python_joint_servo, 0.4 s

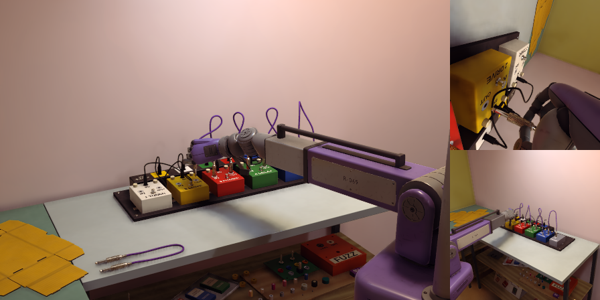R joints 11 87 138 58 -31 -139, 865 -87 129, 85 -36 -39, 39 92 -1, 0, tips 17 37 104, 19 57 104, 7 32 70, -8 29 64, -18 31 57. Torso joints 571. Base. Camera -370 1192 797, 61 -71 -34, -76 -65 -2
arm.servo_j([0.194, 1.523, 0.138, 1.011, -0.538, -2.428])
arm.gripper.move(0.000)
arm.move_thumb(0.017, 0.037, 0.104)
arm.move_index(0.019, 0.057, 0.104)
arm.move_middle(0.007, 0.032, 0.070)
arm.move_ring(-0.008, 0.029, 0.064)
arm.move_little(-0.018, 0.031, 0.057)
torso.move(0.571)
base.move(0.000, 0.000, 0.000)

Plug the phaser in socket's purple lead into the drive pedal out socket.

arm.servo_j([0.194, 1.502, 0.144, 0.987, -0.546, -2.397])
arm.gripper.move(0.001)
arm.move_thumb(0.019, 0.052, 0.094)
arm.move_index(0.023, 0.040, 0.092)
arm.move_middle(0.007, 0.032, 0.071)
arm.move_ring(-0.009, 0.029, 0.063)
arm.move_little(-0.017, 0.031, 0.057)
